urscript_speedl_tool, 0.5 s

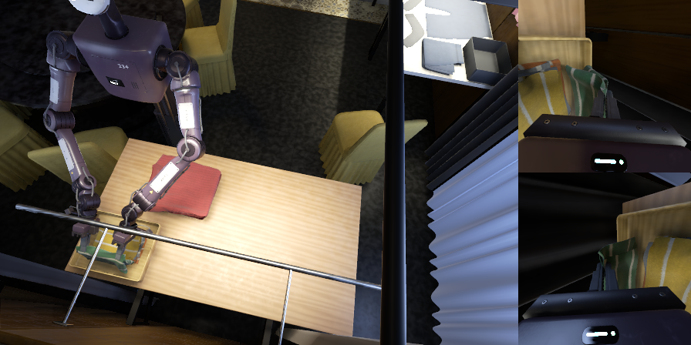R -679 1306 289, -18 62 -76, 13 79 61, 3. L -530 1306 257, -33 61 -72, -13 -79 -60, 4. Base. Camera 2265, 4 89 45, 100 -4 0

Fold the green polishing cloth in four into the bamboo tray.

speedl(in_tool([0.001, 0.054, 0.015, -0.11, 0.00, -0.01]), a=5) # right
rq_move(244) # right
speedl(in_tool([0.002, -0.052, 0.014, 0.12, 0.02, -0.02]), a=5) # left
rq_move(243) # left
set_base([0.000, 0.000, 0.000])
